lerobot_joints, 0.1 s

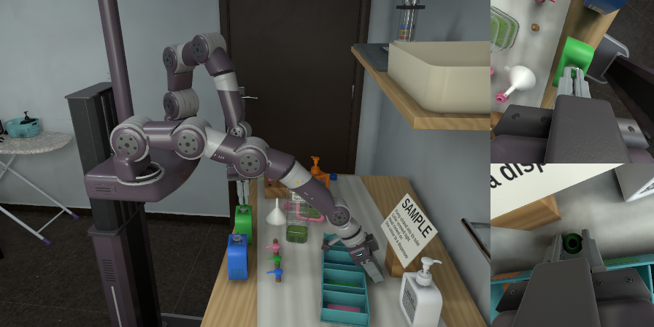R joints -1 88 7 35 -7 16 10, 723 -180 33, 54 -2 -84, -4 -100 0, 31. L joints -35 6 57 97 29 13 -65, 318 -21 154, 6 -17 -98, -95 -30 0, 7. Torso joints 845. Base. Camera 518 -1069 742, -16 90 -40, 99 17 -3
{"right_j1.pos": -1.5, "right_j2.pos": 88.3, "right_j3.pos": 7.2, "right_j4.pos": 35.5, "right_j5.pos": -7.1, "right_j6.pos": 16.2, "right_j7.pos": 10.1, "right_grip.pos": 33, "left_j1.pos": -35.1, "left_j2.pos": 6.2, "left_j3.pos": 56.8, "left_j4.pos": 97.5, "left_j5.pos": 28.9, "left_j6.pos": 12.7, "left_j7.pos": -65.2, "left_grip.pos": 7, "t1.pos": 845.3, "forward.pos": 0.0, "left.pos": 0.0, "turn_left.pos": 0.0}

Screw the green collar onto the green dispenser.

{"right_j1.pos": -1.4, "right_j2.pos": 88.4, "right_j3.pos": 7.1, "right_j4.pos": 35.4, "right_j5.pos": -7.0, "right_j6.pos": 16.3, "right_j7.pos": 10.0, "right_grip.pos": 0, "left_j1.pos": -35.2, "left_j2.pos": 6.4, "left_j3.pos": 56.8, "left_j4.pos": 97.4, "left_j5.pos": 28.9, "left_j6.pos": 12.6, "left_j7.pos": -65.2, "left_grip.pos": 0, "t1.pos": 845.2, "forward.pos": 0.0, "left.pos": 0.0, "turn_left.pos": 0.0}
